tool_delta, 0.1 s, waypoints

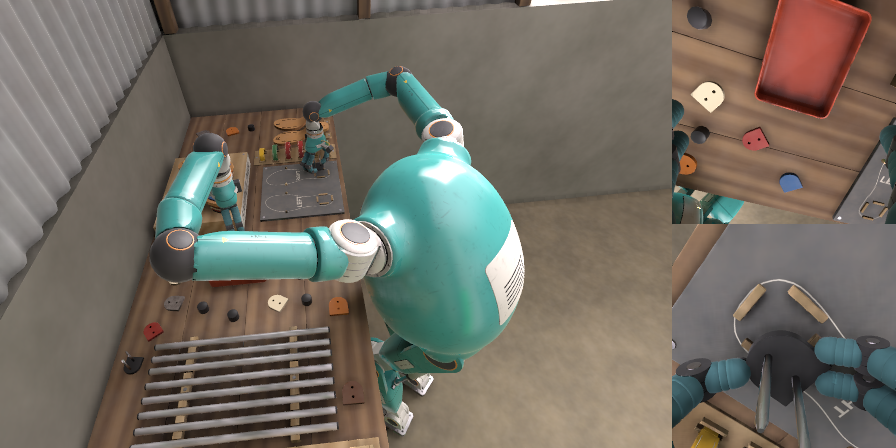R -109 926 1228, -1 100 -1, -64 -1 -77, 38, tips 0 -29 129, 12 26 131, -12 27 131. L -299 738 749, 1 100 0, -34 0 94, 126, tips 0 75 145, 12 -74 147, -12 -74 147. Base. Camera 956, -3 71 71, 100 4 0

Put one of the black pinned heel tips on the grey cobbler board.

R501500500500500499486t500507498i500494498m500495498 L500501500500500500500 B500500500
